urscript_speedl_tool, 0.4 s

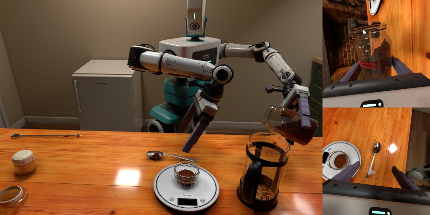R 82 447 708, -44 90 -1, -3 0 100, 123. L 459 411 679, -24 44 -86, -4 88 46, 95. Camera 524, 0 42 91, 100 0 0

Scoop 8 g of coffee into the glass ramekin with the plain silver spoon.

speedl(in_tool([-0.012, -0.024, 0.031, -0.08, 0.21, 0.15]), a=5) # right
rq_move(89) # right
speedl(in_tool([0.000, 0.000, 0.000, 0.00, 0.00, 0.00]), a=5) # left
rq_move(85) # left
